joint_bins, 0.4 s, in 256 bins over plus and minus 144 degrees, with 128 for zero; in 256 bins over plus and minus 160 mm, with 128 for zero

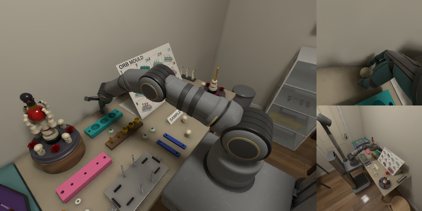R joints -9 70 -7 54 -29 21 80, 717 30 835, 20 24 -95, 75 -66 0, 26, tips 13 12 105, 13 66 105, 6 36 63. Torso joints 578. Base. Camera 60 336 1400, 50 -59 -64, -76 -65 0

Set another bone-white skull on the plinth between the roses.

128 128 128 128 128 128 128 20 128 139 128 128 117 128 128 128 128 128 128 128 128
